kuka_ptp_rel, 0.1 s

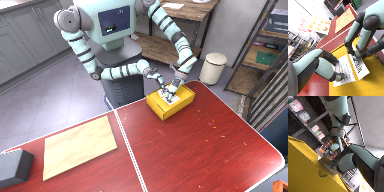R joints 26 0 -52 92 -52 -74 100, 508 51 95, 79 0 -61, 61 -3 79, 0, tips 13 32 104, 18 42 106, 3 44 105. L joints 57 27 -35 78 88 -80 -8, 577 50 82, 0 0 -100, -36 93 -1, 35, tips 12 -15 105, 17 -63 105, 3 -63 105. Torso joints 185. Base. Camera 905 -314 636, -57 34 -75, 55 83 -5

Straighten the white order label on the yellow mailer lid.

R: PTP_REL {A1 0.03, A2 -0.07, A3 0.03, A4 0.09, A5 0.07, A6 -0.03, A7 -0.16}
R: GRIP(1.8)
R: SET_thumb({thumb_x 0.0, thumb_y -1.6, thumb_z -0.2})
R: SET_index({index_x 0.0, index_y 1.1, index_z 0.0})
R: SET_middle({middle_x 0.0, middle_y 1.3, middle_z 0.0})
L: GRIP(34.6)
